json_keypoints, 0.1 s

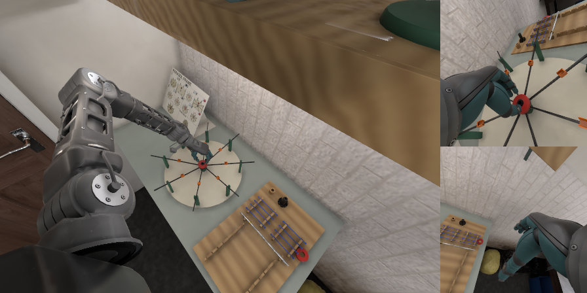R 361 -49 1301, 0 0 -100, 100 0 0, 96, tips 15 -12 123, 21 106 124, 4 106 125, -13 107 122. L 310 585 881, 0 0 -100, -89 46 0, 28, tips 15 -26 124, 24 -69 126, 6 -68 125, -10 -40 66. Base. Camera 190 70 1640, 25 58 -78, 92 -40 0
{"right": {"points": [360.8, -49.4, 1420.8, 302.8, -49.4, 1300.8, 418.8, -49.3, 1300.7], "thumb": [15.0, -12.1, 123.1], "index": [21.1, 105.7, 124.2], "middle": [4.0, 106.3, 125.3], "ring": [-12.5, 106.7, 121.6]}, "left": {"points": [310.6, 584.9, 1001.4, 289.3, 596.1, 881.5, 331.5, 574.0, 881.4], "thumb": [15.1, -25.7, 124.1], "index": [23.6, -68.5, 125.5], "middle": [6.3, -68.2, 124.8], "ring": [-9.9, -40.2, 65.8]}, "base": [0.0, 0.0, 0.000]}

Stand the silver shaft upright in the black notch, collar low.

{"right": {"points": [360.9, -49.2, 1420.7, 302.8, -49.2, 1300.7, 418.8, -49.2, 1300.7]}, "left": {"points": [311.3, 585.7, 1037.4, 289.5, 597.1, 917.6, 332.0, 574.9, 917.3], "thumb": [15.3, -25.6, 124.2], "index": [23.6, -67.7, 125.4], "middle": [6.3, -68.3, 124.8], "ring": [-9.9, -40.2, 65.9]}}
